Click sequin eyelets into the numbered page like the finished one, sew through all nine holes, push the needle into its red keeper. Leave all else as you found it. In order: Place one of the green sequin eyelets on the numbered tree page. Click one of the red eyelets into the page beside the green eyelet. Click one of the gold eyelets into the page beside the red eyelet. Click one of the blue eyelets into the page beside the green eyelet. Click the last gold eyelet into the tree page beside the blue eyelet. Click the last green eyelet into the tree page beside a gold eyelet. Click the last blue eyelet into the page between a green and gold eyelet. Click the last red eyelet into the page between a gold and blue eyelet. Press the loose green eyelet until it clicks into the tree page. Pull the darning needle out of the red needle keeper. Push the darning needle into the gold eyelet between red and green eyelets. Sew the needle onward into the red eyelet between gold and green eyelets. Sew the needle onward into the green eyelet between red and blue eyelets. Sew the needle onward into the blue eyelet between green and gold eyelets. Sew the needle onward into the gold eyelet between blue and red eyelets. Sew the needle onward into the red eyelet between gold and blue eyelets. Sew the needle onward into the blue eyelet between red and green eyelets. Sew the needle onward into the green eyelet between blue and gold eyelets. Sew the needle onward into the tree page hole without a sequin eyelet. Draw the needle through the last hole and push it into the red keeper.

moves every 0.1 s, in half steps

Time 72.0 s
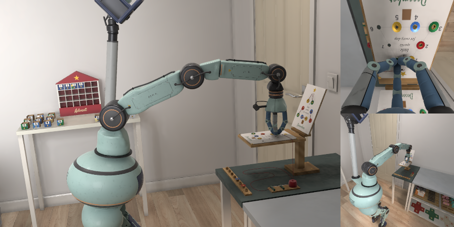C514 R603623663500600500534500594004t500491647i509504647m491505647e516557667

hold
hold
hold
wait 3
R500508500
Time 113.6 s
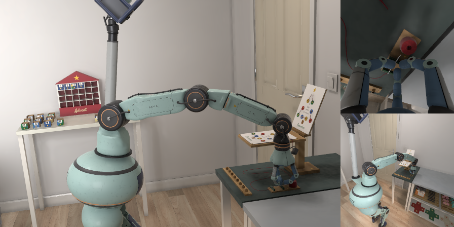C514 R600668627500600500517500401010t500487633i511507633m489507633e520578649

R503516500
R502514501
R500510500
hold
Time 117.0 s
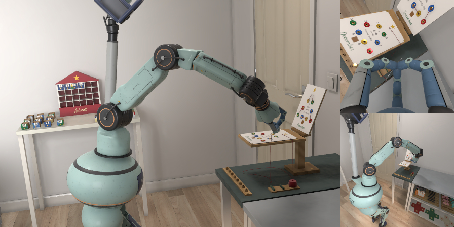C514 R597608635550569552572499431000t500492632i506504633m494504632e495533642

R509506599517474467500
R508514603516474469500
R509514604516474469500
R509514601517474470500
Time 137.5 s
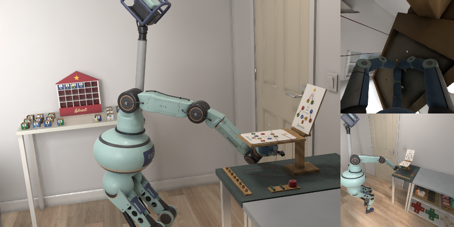C514 R603634668522442421483418555010t500486633i511506632m489506632e526615741

Ri501501500
hold
Rt500505500i496499501m504498501
Ri497499501m504498500
Rt500505500i496499501m504498500
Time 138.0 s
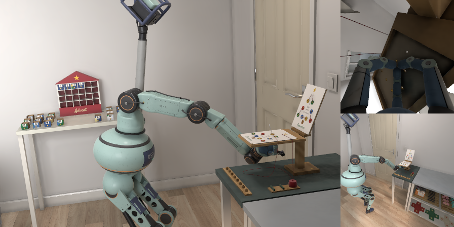C514 R603633668521442421483418555004t500490633i509504633m491505633e526615741

Rt500505500i495498500m505497500
Rt500505500i495498500
Rt500506499i499501499m500500499
Rt500507499
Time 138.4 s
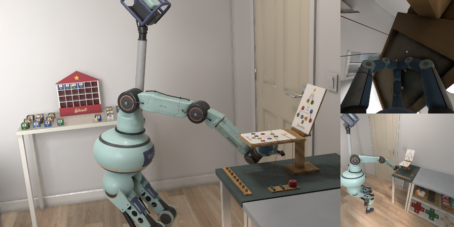C514 R603633668521442421483418555000t500493635i507504634m493504634e526615741

Rt500503497i496498497m504498497
Rt500504496i491495495m509495495
Rt500507492i486492490m514492490
Rt500507494i489494492m511494492
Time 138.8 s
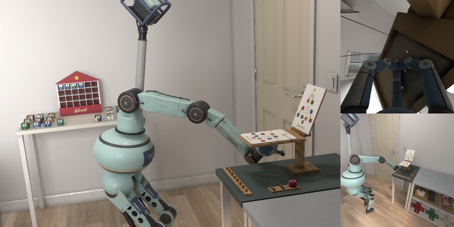C514 R603633668521442421483418555000t500496633i506502632m494502632e526615741

Rt500504497i493498496m507497496
Rt500503498i494498497m506498497
hold
hold
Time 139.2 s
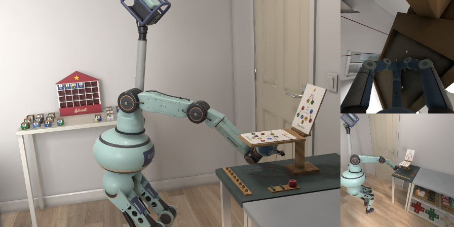C514 R603633668521442421483418555000t500496633i506502632m494502632e526615741

R498500499502502501500
R498500499503502503500
R500500500
R500500503502502504500
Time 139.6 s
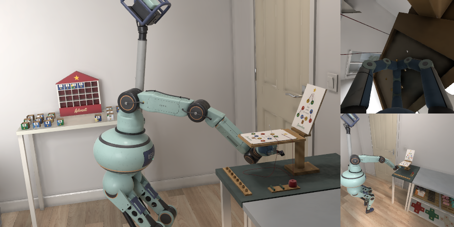C514 R603634668521444420485417554000t500495633i506502633m494503633e526614741

R499500502502502504500
R499500502503502503500
R500502503503502503500
R500502503505502504500
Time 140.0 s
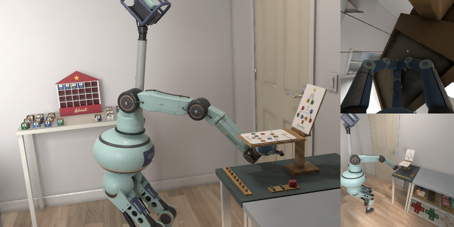C514 R602634668522446418488416552000t500494634i507503634m494503633e527611742

R500506500505502507500
R501510496505502507500
R501512493505502507500
R501512493506504508500
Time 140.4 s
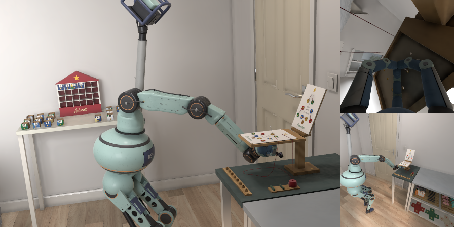C514 R603636667523451416494413549000t500494634i507503634m494503633e527610742

R502510494506504508500
R501512496506504508500
R502516494508504509500
R501518493507504511500
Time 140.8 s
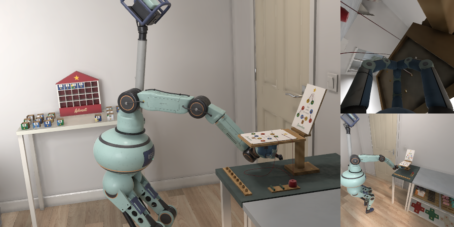C514 R603639666523457413501411545000t500494634i507503634m494503633e527609742

R501520493507504511500
R501522496508504512500
R500518500511502509500
R500514503513500506500
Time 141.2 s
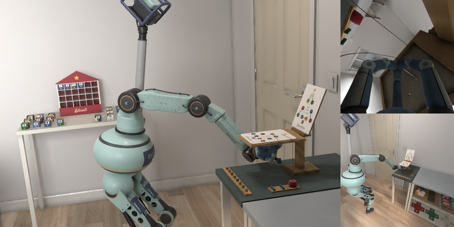C514 R603644665525464410509408539000t500494634i507503634m494503633e527608743

R499510504515500504500
R498512506516500503500
R498510506516500503500
R498512506514502502500
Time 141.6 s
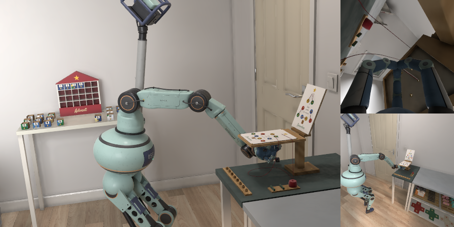C514 R603647666526474407511405529000t500494634i507503634m494503633e528601744

R496508505510502498500
R492508506504502493500
R489506507497502487500
R489504507494504485500
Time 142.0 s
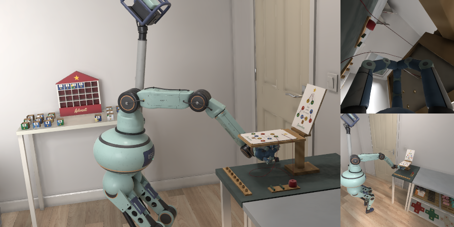C514 R601649668522475406505404526000t500494634i507503634m494503633e528601745

R488502505493504484500
R489500504493502484500
R492502504493502486500
R493500502495502491500
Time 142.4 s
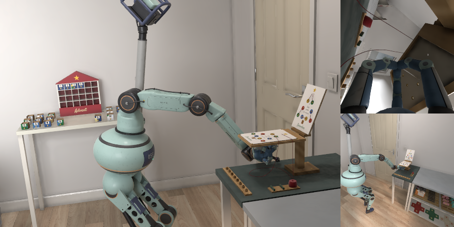C514 R598649668517469407495405531000t500494634i507503634m494503633e528606745

hold
R499500502
hold
hold
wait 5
